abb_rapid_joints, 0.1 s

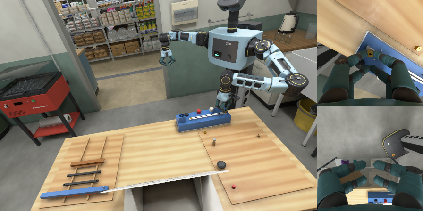R joints 95 87 -81 126 -81 101 70, 362 -340 235, 0 0 -100, -87 50 0, 13, tips 19 -15 109, 19 14 109, -19 15 109, -19 -15 109. L joints 47 60 -58 128 -110 97 63, 368 210 95, 0 0 -100, 100 4 0, 10, tips 18 13 130, 19 -13 131, -19 -6 128, -19 6 128. Torso joints 715. Base. Camera 1083 678 770, -39 -70 -60, -81 57 -14
T_ROB_R: MoveAbsJ [94.9,86.7,-80.6,125.5,-81.4,101.3,69.7], vmax, fine, tool0;
T_ROB_R: g_MoveTo 12.7;
T_ROB_R: Set_thumb [18.6,-14.7,108.9];
T_ROB_R: Set_index [18.6,14.1,108.8];
T_ROB_R: Set_middle [-18.6,14.8,108.8];
T_ROB_R: Set_ring [-18.6,-14.8,108.7];
T_ROB_L: MoveAbsJ [47.1,60.1,-57.5,128.3,-109.7,97.2,63.5], vmax, fine, tool0;
T_ROB_L: g_MoveTo 9.7;
T_ROB_L: Set_thumb [18.4,13.2,130.4];
T_ROB_L: Set_index [18.6,-12.7,130.5];
T_ROB_L: Set_middle [-18.6,-6.4,127.5];
T_ROB_L: Set_ring [-18.6,5.6,127.7];
Set_torso [714.6];
Set_base [0.0,0.0,0.0];

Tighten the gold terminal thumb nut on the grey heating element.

T_ROB_R: MoveAbsJ [94.9,86.8,-80.6,125.6,-81.4,101.3,69.7], vmax, fine, tool0;
T_ROB_R: g_MoveTo 12.5;
T_ROB_R: Set_thumb [18.6,-14.1,108.8];
T_ROB_R: Set_index [18.6,14.2,108.8];
T_ROB_R: Set_middle [-18.6,14.0,108.4];
T_ROB_R: Set_ring [-18.6,-14.4,108.3];
T_ROB_L: MoveAbsJ [48.6,63.2,-60.0,131.1,-108.5,95.2,23.4], vmax, fine, tool0;
T_ROB_L: g_MoveTo 0.0;
T_ROB_L: Set_thumb [18.1,3.4,126.5];
T_ROB_L: Set_index [18.6,1.2,124.9];
T_ROB_L: Set_middle [-18.6,0.0,124.2];
T_ROB_L: Set_ring [-18.6,-1.2,124.6];
Set_base [-0.1,0.0,0.0];
